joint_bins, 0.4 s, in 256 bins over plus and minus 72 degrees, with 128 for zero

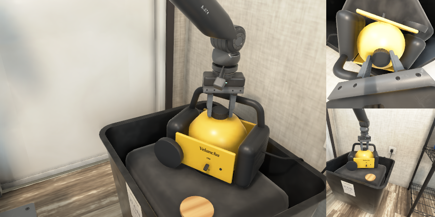R joints -8 86 -3 45 4 49 -54, 795 87 315, 0 0 -100, -86 51 0, 50. Camera 285 -517 758, 41 77 -49, 88 -47 1

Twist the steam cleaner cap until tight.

122 128 115 129 145 128 203 103
